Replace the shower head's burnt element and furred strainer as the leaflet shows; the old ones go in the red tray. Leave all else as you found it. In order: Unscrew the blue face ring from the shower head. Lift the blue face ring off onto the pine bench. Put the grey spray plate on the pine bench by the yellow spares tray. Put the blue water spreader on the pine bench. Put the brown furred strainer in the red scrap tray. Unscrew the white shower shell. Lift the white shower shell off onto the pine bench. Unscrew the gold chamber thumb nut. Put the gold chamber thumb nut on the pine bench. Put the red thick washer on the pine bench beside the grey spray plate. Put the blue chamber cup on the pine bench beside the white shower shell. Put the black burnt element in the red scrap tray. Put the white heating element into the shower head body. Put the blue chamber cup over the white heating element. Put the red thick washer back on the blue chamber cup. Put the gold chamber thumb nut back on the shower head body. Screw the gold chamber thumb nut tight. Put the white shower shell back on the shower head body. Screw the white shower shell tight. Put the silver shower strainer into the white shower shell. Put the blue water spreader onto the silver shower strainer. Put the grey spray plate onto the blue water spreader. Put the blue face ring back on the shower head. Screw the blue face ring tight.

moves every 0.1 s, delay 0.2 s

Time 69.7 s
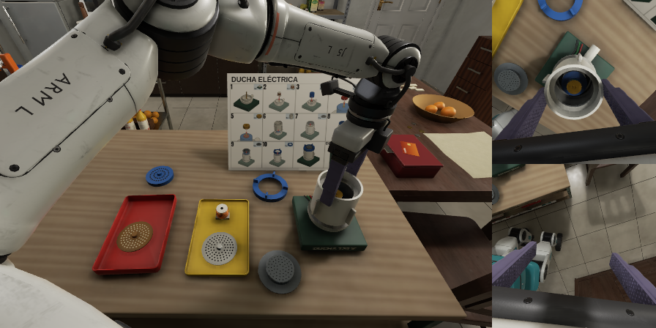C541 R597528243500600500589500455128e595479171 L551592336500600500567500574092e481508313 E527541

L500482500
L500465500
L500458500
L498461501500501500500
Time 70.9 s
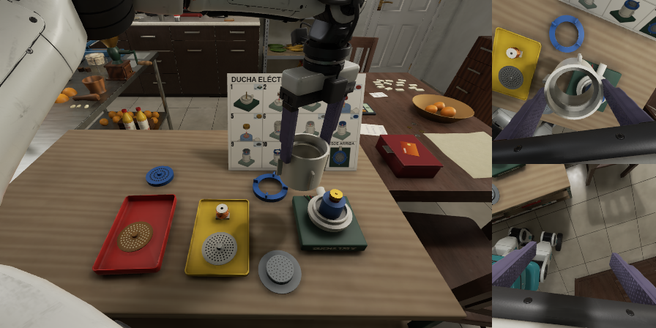C541 R597528243500600500589500455128e595479171 L528574347501600500591499542092e458500318 E527541

L448523525500529500500
L448523525500529501500
L448524525500529501500
L448524524500529500500
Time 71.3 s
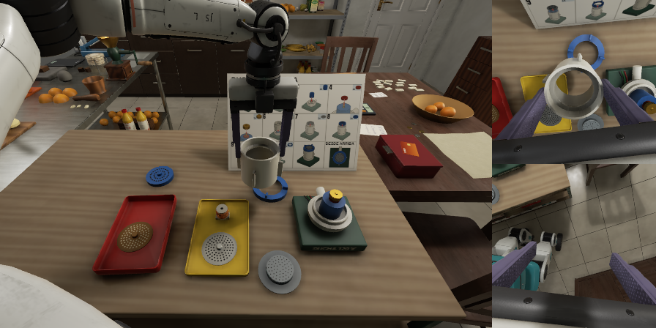C541 R597528243500600500589500455128e595479171 L505585358501600500600499499092e439506323 E527541

L449523524500529500500e470515498
L451523523500528500500
L459522520501524500500
L467523516501520501500
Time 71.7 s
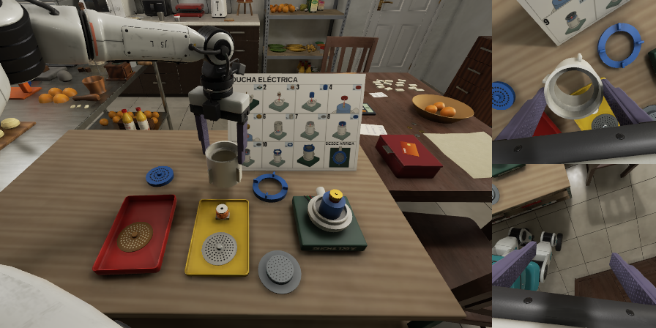C541 R597528243500600500589500455128e595479170 L482595369500600499590499456092e424514323 E527541

L478522511500515501500
L488519506500511500500
L496511503
hold
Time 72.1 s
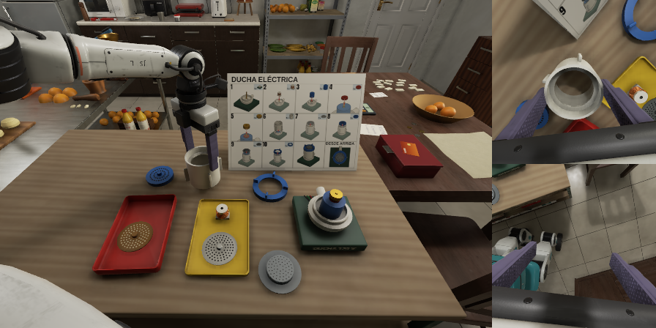C541 R597528243500600500589500455128e595479171 L467605376500600499572500431092e417521323 E527541

L500501500
L500501500500500500500
L500501500500500500515
hold
hold
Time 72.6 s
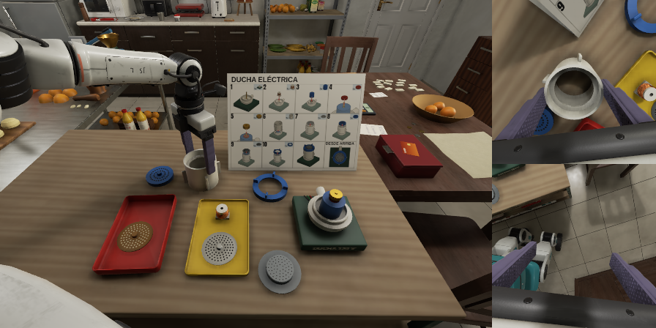C541 R597528243500600500589500455128e595479171 L466608377500600500569500428092e417522323 E527541

hold
hold
hold
L500498500
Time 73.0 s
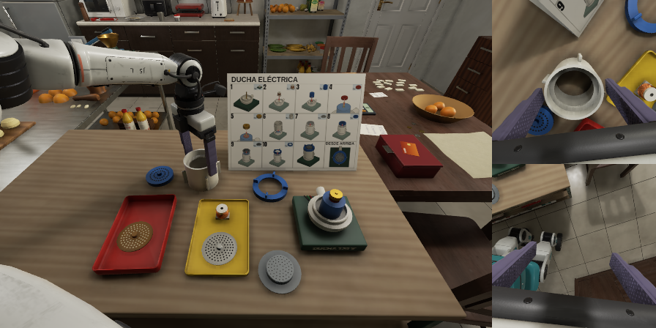C541 R597528243500600500589500455128e595479171 L466608377500600500569500428107e417522323 E527541

L500489500
L502478499500503500500
L511475494500514500500
L522478489500527500500
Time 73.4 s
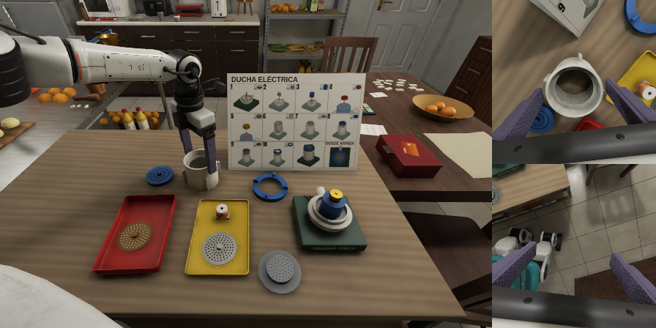C541 R597528243500600500589500455128e595479171 L466605377500600500569500427107e417521323 E527541

L534484484500538500500e515490503
L543489480500544500500
L548491477499547500500
L548493476499548500500
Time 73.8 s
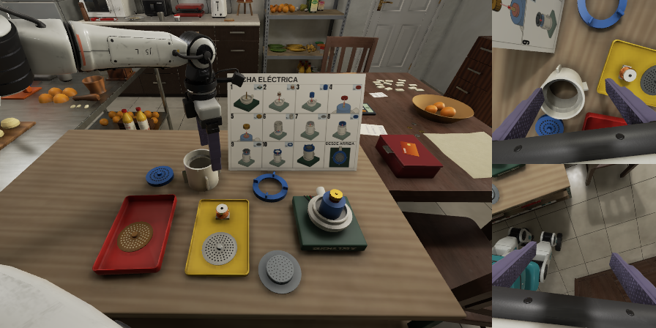C541 R597528243500600500589500455128e595479171 L478597371500600500530500404107e419517323 E527541

L548494477500547500500
L548493477500547500500e533496504
L548493477500547500500e535497503
L548493477500547499500e535499502
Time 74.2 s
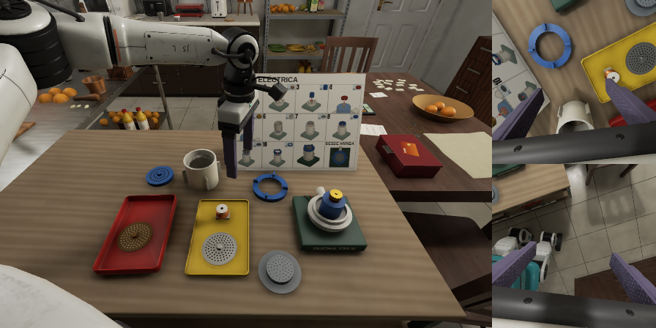C541 R597528243500600500589500455128e595479171 L499593361500600500459500409107e431516325 E527541

L548494477500548499500e536500500
L548493477500548500500
L548493477500547500500
L548494477500547500500
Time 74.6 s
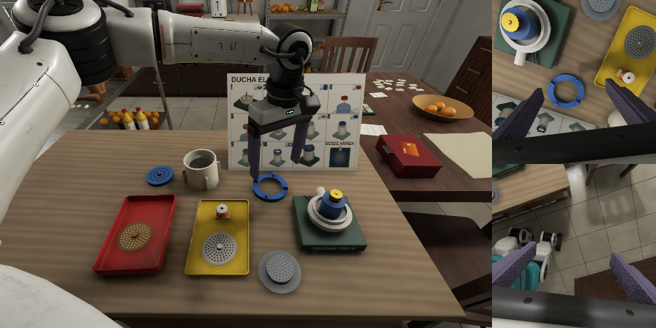C541 R597528243500600500589500455128e595478171 L520590351500600500408500460107e447515326 E527541

L547495477500547500500
L546498478500546499500
L537505483500540499500
L526511488500531500500
